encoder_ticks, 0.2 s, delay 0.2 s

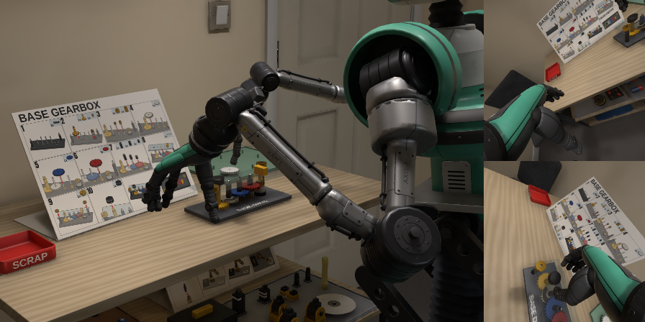R joints 68 15 -63 91 43 -73 29, 541 78 137, -1 0 -100, 81 59 0, 45, tips 15 17 124, 21 77 125, 4 77 125, -12 78 122, -27 80 109. L joints -21 33 58 134 63 -91 -8, 315 456 174, 0 0 -100, -100 0 0, 96, tips 15 12 123, 21 -106 124, 4 -106 125, -13 -107 122, -28 -104 102. Torso joints 233. Base. Camera -414 1284 580, 57 -77 -28, -80 -59 0
2817,2223,1327,3085,2535,1214,2376,45,15,17,124,21,77,125,4,77,125,-12,78,122,-27,80,109,1804,2423,2710,3574,2769,1010,1961,96,15,12,123,21,-106,124,4,-106,125,-13,-107,122,-28,-104,102,233,0,0,2048

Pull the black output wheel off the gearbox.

2797,2223,1316,3065,2527,1251,2351,45,15,16,124,21,77,125,4,77,125,-12,78,122,-27,80,109,1804,2423,2710,3574,2769,1010,1961,96,15,12,123,21,-106,124,4,-106,125,-13,-107,122,-28,-104,102,233,0,0,2048
